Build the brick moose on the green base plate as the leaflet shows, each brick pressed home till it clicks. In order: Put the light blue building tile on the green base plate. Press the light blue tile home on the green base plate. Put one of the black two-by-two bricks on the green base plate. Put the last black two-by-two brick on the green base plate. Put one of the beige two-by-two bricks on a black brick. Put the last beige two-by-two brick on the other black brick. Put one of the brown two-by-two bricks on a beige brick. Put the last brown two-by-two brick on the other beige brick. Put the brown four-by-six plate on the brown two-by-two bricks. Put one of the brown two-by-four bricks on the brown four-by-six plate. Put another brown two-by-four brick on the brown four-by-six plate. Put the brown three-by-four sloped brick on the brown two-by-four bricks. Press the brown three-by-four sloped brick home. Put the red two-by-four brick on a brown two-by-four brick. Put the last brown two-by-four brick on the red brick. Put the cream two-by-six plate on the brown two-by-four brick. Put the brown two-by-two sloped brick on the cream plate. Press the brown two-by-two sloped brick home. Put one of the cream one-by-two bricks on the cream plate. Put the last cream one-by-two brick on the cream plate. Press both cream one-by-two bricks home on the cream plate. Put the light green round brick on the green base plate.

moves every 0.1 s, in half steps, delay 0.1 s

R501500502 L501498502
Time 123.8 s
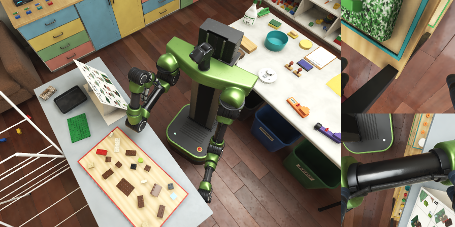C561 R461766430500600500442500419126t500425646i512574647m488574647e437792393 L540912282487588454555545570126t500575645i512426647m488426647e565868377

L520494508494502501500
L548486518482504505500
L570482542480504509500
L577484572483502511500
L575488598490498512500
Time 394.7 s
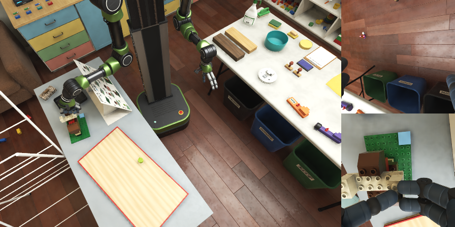C561 R337790409491599496590510542000t500491629i512507630m488508629e416745482 L551788459523584450465555576126t500575645i512426647m488427647e509740552

R503502501495504512500
R503506501
R501512502
R501516502
R499514503
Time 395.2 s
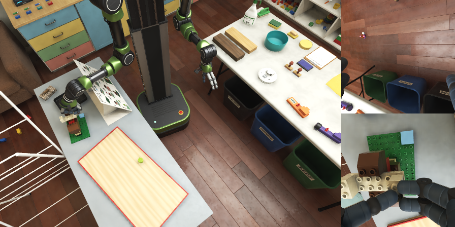C561 R337791409485599494590516540000t500491629i512507630m488508629e418745484 L551788459523584450465555576126t500575645i512426647m488427647e509740552

hold
hold
hold
R501500502t500507496i500496498m500495498
R501498502t500500501i500499500m500499500
Rt500498500i500501500m500501500
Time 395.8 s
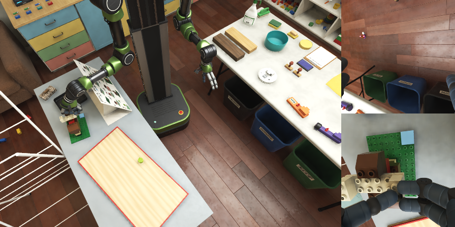C561 R337792409485599493590516540000t500491629i512507630m488508629e418745484 L551788459523584450465555576126t500575645i512426647m488427647e509740552

R501498502t500497500i500503500m500503500
Rt500496500i500504500m500504500
Rm500503500
Ri500503501m500502501
hold
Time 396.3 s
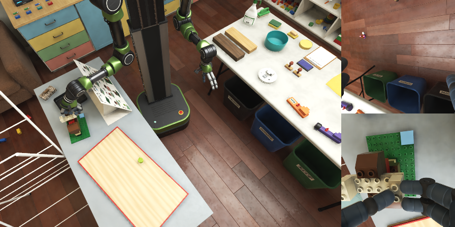C561 R337792409485599494590516540007t500487630i512511630m488511629e418745484 L551788459523584450465555576126t500575645i512426647m488427647e509740552

R499494503t500492500i500509500m500509501
R501490502t500484500i500517500m500517501
R501480502t500477507i500524507m500524507
R501472502t500480509i500521509m500521509
R491468496502498495500i500513508
R473472487507494487500
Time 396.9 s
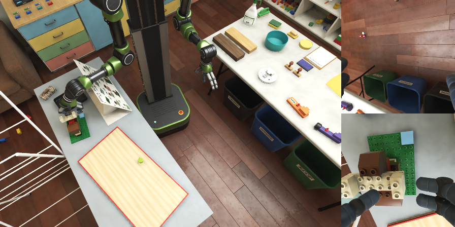C561 R337789409485599494590516540050t500466635i512533636m488533636e418745484 L551788459523584450465555576126t500575645i512426647m488427647e509740552

R457480478509490479500
R450490474510488476500
R457496478509490479500
R473500487507494487500
R488500495
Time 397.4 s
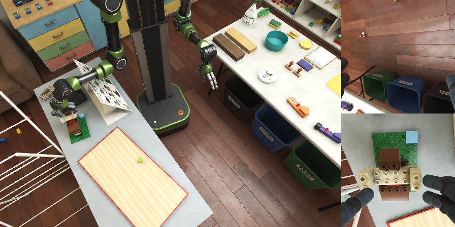C561 R329786405498600499589502546061t500460639i512539640m488539640e407744473 L551788459523584450465555576126t500575645i512426647m488427647e509740552

hold
hold
hold
hold
hold
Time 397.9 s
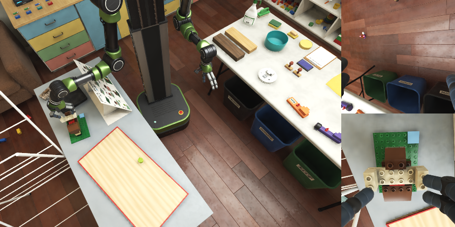C561 R328786404501600501588499547061t500460639i512539640m488539640e405743471 L551788459523584450465555576126t500575645i512426647m488427647e509740552

R499502503
R499506503
R499508503
R501510502
R501512502
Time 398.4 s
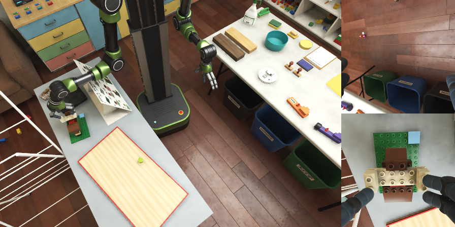C561 R328787404501600501588499547061t500460639i512539640m488539640e405743471 L551788459523584450465555576126t500575645i512426647m488427647e509740552

R502514504
R502514504
R502516504
R504522503m500501501
R502522504i500501501
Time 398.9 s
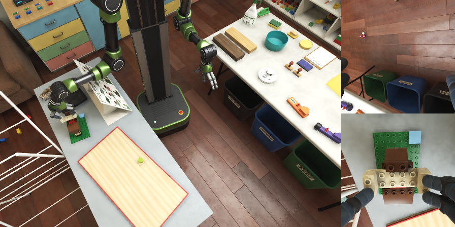C561 R328789404500600500588500547061t500460638i512538640m488538639e405743471 L551788459523584450465555576126t500575645i512426647m488427647e509740552

R505522504501500497500t500500501i500501501
hold
hold
R502522504
hold
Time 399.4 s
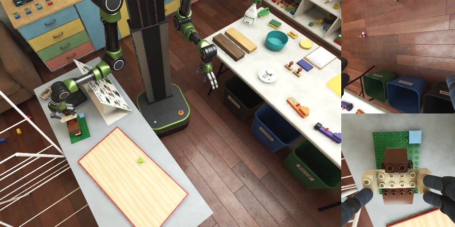C561 R328789404500600500589500547063t500459639i512539639m488539639e405743471 L552788460523584450465555576126t500575645i512426647m488427647e509740552

Rt500501501
R502518504
R501514502m500500501
R501508502m500500502
R501504502t500501501i500500501
R502502504t500501501
R502498504
R502490504i500499500
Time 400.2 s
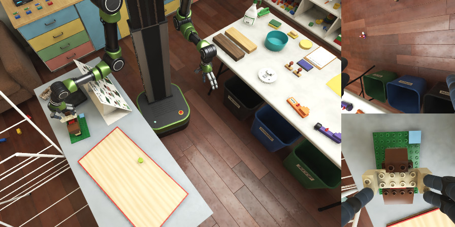C561 R327789404501600500589499546063t500460639i512540640m488540641e405743471 L551788459523584450465555576126t500575645i512426647m488427647e509740552

R501478502
R515464494500508500500m500500499
R540456481500522500500t500500499
R565460470500546500500
R581472461500570500500t500499499
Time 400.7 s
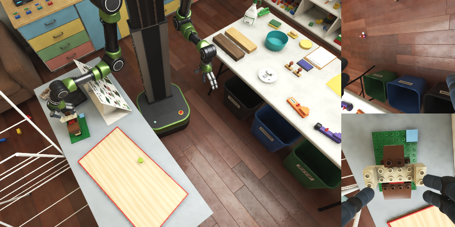C561 R330784403501600500590499543061t500461640i512539640m488539641e405743471 L551788459523584450465555576126t500575645i512426647m488427647e509740552

R587484459500588500500
R586492457501596502500
R581494457501598502500
R580498458500598500500
R573500450496598500500
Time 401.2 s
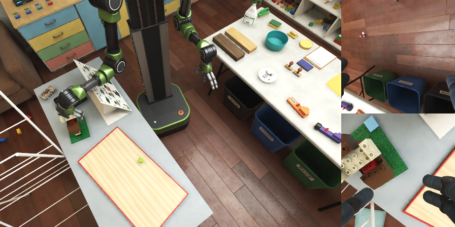C561 R345781396501600500600499492062t500460639i512539640m488539640e407742465 L551788459523584450465555576126t500575645i512426647m488427647e509740552

R564502432488594502500
R551504405476590506500
R541508381460584505500
R536512372452580503500
R539514377447580494500
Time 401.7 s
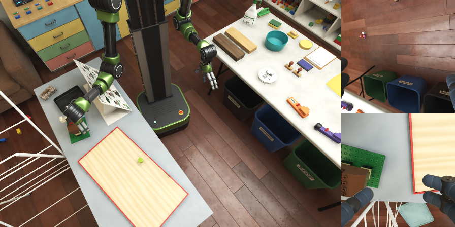C561 R359781381496600491572497430062t500460639i512539640m488539640e406738451 L551788459523584450465555576126t500575645i512426647m488427647e509740552

R546512394451582485500
R552512411456586476500
R557510429463586470500
R561510445470588464500
R566508458478588462500
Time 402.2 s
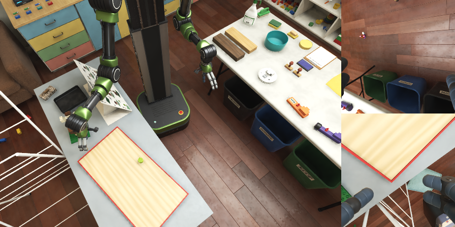C561 R369785354487592462512463408062t500460639i512539640m488539640e405734442 L551788459523584450465555576126t500575645i512426647m488427647e509740552

R570508474487588459500
R573508488497588456500
R578506502505588454500
R582506518515586456500
R587504531523584458500
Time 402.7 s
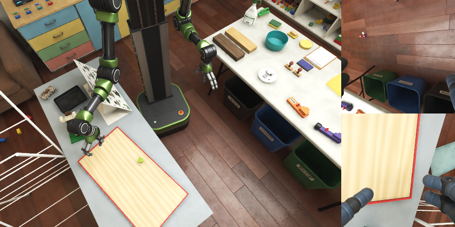C561 R382787348487592462451461422062t500460639i512539640m488539640e405732439 L551788459523584450465555576126t500575645i512426647m488427647e509740552

R592506549534582462500
R598506566543580466500
R599510563542582473500
R592514537531586481500
R586518504517592489500
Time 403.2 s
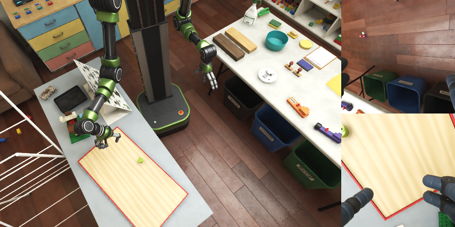C561 R404789359498600492405495469062t500460639i512539640m488539640e408734442 L551788459523584450465555576126t500575645i512426647m488427647e509740552

R580524480507596492500
R581528469502598495500
R580534462499598498500
R583540460497598499500
R585548460496598500500
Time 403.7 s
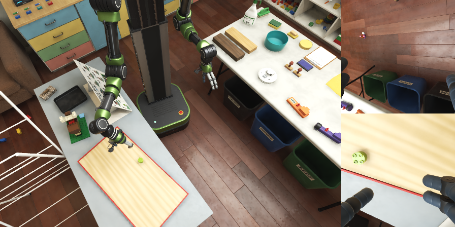C561 R420794357501600501405501530062t500460639i512539640m488539640e414737448 L551788459523584450465555576126t500575645i512426647m488427647e509740552

R584560458496590500500
R579574461496576500500
R562578467496552500500
R541572478496530502500
R519554490
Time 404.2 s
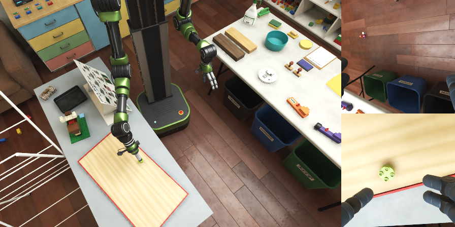C561 R439808347502600500445501583062t500460639i512539640m488539640e421737447 L551788459523584450465555576126t500575645i512426647m488427647e509740552

hold
R501510502
hold
hold
hold
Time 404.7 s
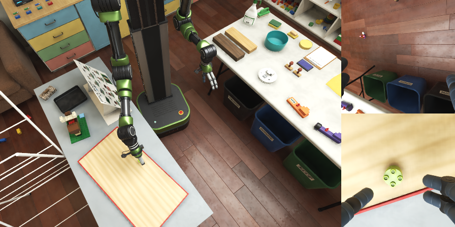C561 R441815346501600499449502586062t500460639i512539640m488539640e423736445 L551788459523584450465555576126t500575645i512426647m488427647e509740552

hold
hold
R498498501
R497498499
hold
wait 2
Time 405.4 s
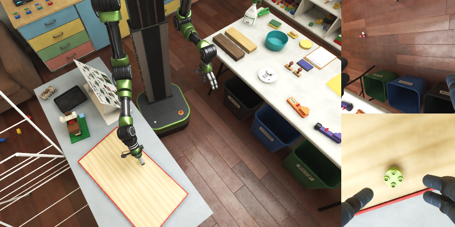C561 R441815345501600498449502586062t500460639i512539640m488539640e423736444 L551788459523584450465555576126t500575645i512426647m488427647e509740552

R500506500499480498500t500505494i500496494m500496494
R499512498499458498500t500512491i500488490m500488490
R499518494500430500500t500512492i500489491m500488491
R500518491500414500500t500511495i500490495m500489495
R500516491500414500500t500503499i500499499m500498499
R501516493499428498500t500506497i500495498m500495498
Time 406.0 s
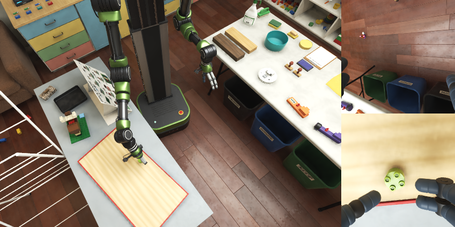C561 R441818345501600499424501565038t500472630i512527631m488527631e422732438 L551788459523584450465555576126t500575645i512426647m488427647e509740552

R500520496499454498500t500503500i500496500m500497500
R499522498t500507497i500495498m500495498
R499520503t500514493i500490496m500490496
R499514503t500503499i500498499m500498499
Rt500496503i500501502m500501502
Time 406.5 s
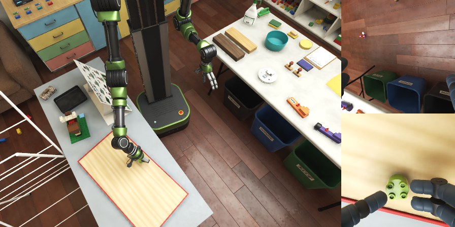C561 R441823343502600499407502536022t500481627i512521629m488520629e421724425 L551788459523584450465555576126t500575645i512426647m488427647e509740552

R501502502
hold
hold
hold
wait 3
R500496504
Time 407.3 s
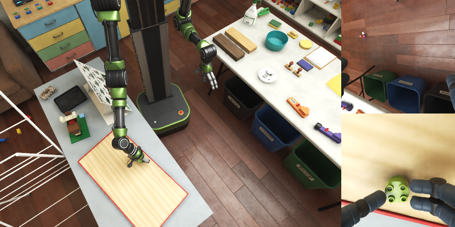C561 R441824343502600499407502537027t500477629i512521631m488521631e421723424 L551788459523584450465555576126t500575645i512426647m488427647e509740552

hold
hold
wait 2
Rt500505500i500495500m500495500
R500498500
Rt500505500i500495500m500495500
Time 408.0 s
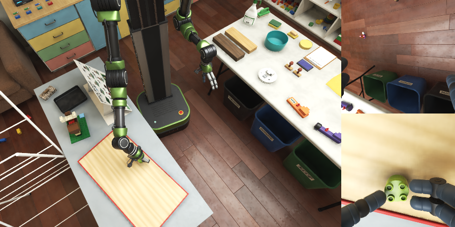C561 R441824344502600499407502537027t500477630i512521631m488521631e421723425 L551788459523584450465555576126t500575645i512426647m488427647e509740552

Rt500505500i500495500m500495500
Rt500505500i500495500m500495500
Rt500505500i500495500m500495500
Rt500504497i500497498m500497498
Rt500512491i500491494m500491494
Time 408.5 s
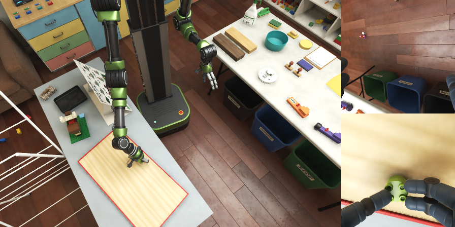C561 R441824343502600499407502537014t500484631i512515632m488515632e421723424 L551788459523584450465555576126t500575645i512426647m488427647e509740552

Rt500519485i500485491m500486491
Rt500520485i500485491m500485491
Rt500516489i500487493m500488493
Ri500488494m500488494
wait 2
R501486502
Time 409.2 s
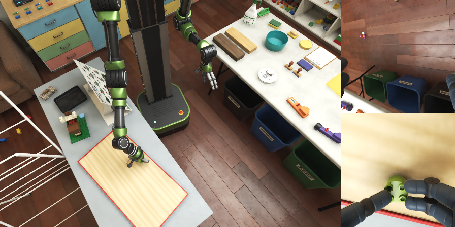C561 R441824343502600499407502537014t500484630i512515631m488515631e421723424 L551788459523584450465555576126t500575645i512426647m488427647e509740552

R499472503
R490448507
R475428513
R447410524500504500500
R420402533500506500500t500517488i500486492m500487492
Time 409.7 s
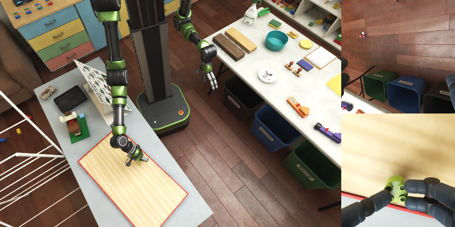C561 R439817344502600499407502537014t500484629i512515631m488515631e420728431 L551788459523584450465555576126t500575645i512426647m488427647e509740552

R392404544500512500500t500519486i500485491m500485491
R377408549502518499500t500521485i500483490m500484490
R364418556503524501500
R361424558503528501500
R358432562501532502500
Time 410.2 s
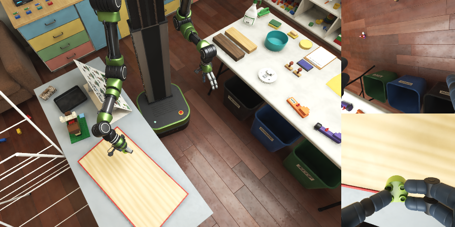C561 R418797352503600498411503545014t500484629i512516631m488515631e413737446 L551788459523584450465555576126t500575645i512426647m488427647e509740552

R355436563501534502500
R354442566501536502500
R353446569503538501500
R352452572502540499500
R353456573502540499500
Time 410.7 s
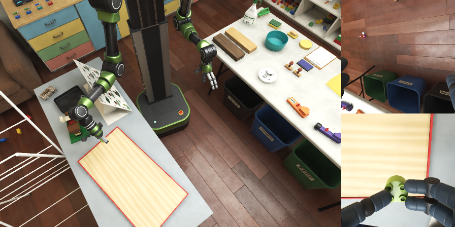C561 R388784365502600498425503566014t500484629i512516631m488515631e407740457 L551788459523584450465555576126t500575645i512426647m488427647e509740552

R352460576501538502500
R353464578501536502500
R353468582501532502500
R354474584501530502500
R356478588501524502500
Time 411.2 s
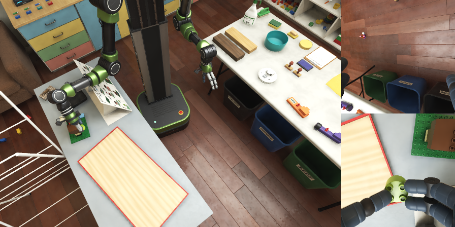C561 R360777379502600498443503582014t500484629i512516631m488515631e400740462 L551788459523584450465555576126t500575645i512426647m488427647e509740552

R357484589501520502500
R360492595501514502500
R365500599
R369512603501504502500
R378528608
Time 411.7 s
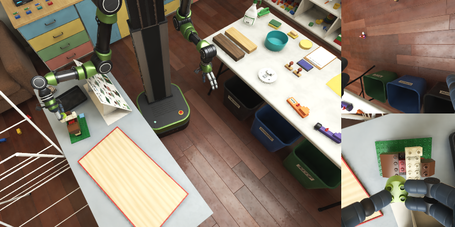C561 R327774400501600498457503590014t500484629i512515631m488515631e388737464 L551788459523584450465555576126t500575645i512426647m488427647e509740552

R391554605
R408580599
R432608577
R457628552
R480634526
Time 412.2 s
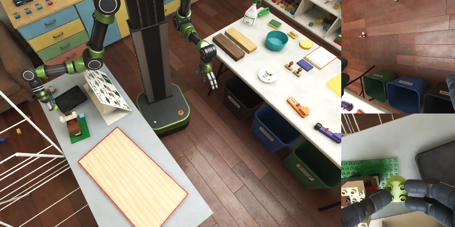C561 R305784419501600498458503591014t500484629i512516631m488515631e377733468 L551788459523584450465555576126t500575645i512426647m488427647e509740552

R498630508
R508614494
R517596482
R524574473
R530554466
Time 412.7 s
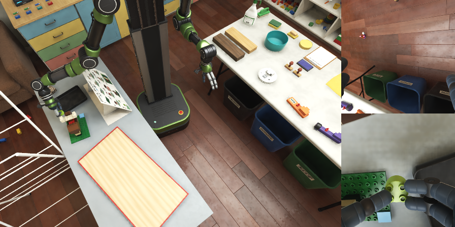C561 R302813423501600498458502591014t500484629i512516631m488515631e371730467 L551788459523584450465555576126t500575645i512426647m488427647e509740552

R530536466
R525522471t500519486i500484490
R517510482t500516490i500487492m500487493
Rt500515490m500488493
hold
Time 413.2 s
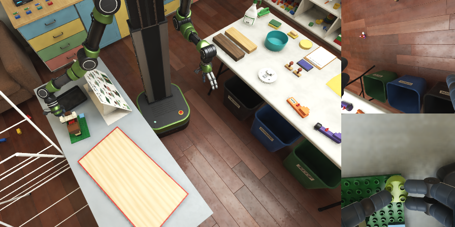C561 R307821416501600498458502591014t500484629i512515631m488515631e372730464 L551788459523584450465555576126t500575645i512426647m488427647e509740552

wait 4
R503498501
hold
hold
R506498499500496500500
R510500497500492500500
hold
